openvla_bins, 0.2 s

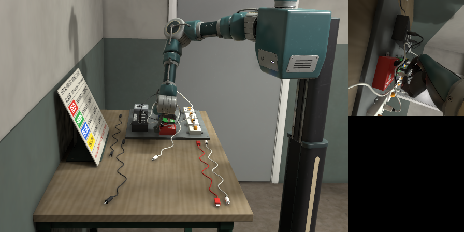R -15 5 1814, 51 31 80, -77 -24 58, 1, tips 18 34 106, 19 56 108, 6 44 66, -10 42 59, -21 41 53. Base. Camera 591, 3 -96 -29

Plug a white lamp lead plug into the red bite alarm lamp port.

128 131 129 128 128 128 0 128 128 128 128 128 128 128 128 128 128 128 128 128 128 128 128 128 128
